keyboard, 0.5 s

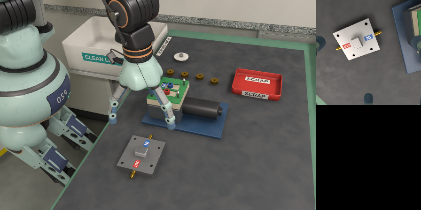R -56 449 500, 0 100 -1, 94 0 33, 141, tips 0 -78 146, 68 39 147, -68 39 147. Base. Camera 603, -4 66 75, 100 6 0

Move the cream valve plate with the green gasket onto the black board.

> d39 r5 w100 q31 x1
